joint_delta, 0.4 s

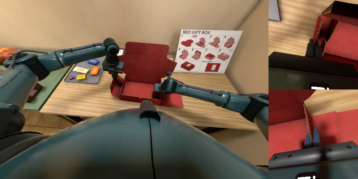R joints 57 37 -88 107 28 -73 79, 486 -124 18, 52 0 -85, 0 -100 0, 2. L joints 74 38 -82 96 74 -94 55, 478 181 105, 1 9 -100, -3 -100 -9, 2. Torso joints 395. Base. Head 7 55. Camera 100 9 533, 58 7 -81, 12 -99 0

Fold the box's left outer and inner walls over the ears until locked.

R494497495493492507503498 L529396496469500434563498 B500500500
